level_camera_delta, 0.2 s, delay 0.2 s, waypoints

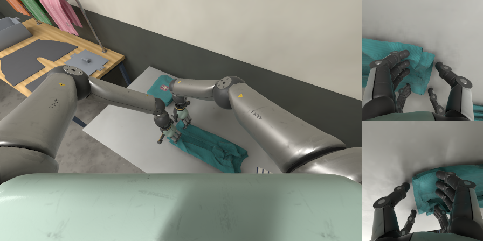R -1 764 418, 2 99 -14, 85 -9 -52, 55, tips 0 -37 145, 23 36 147, 0 36 147, -23 36 147. L -60 762 323, 13 99 4, -85 9 51, 55, tips 0 37 145, 23 -36 147, 0 -36 147, -23 -36 147. Base. Head 0 60. Camera 1586, 0 87 49, 100 0 0

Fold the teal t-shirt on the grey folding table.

R501504498500500500501t500499500i500500500m500501500r500500500 L501505500500500500501t500500500i500500500m500500500r500500500 B500500501 E500499
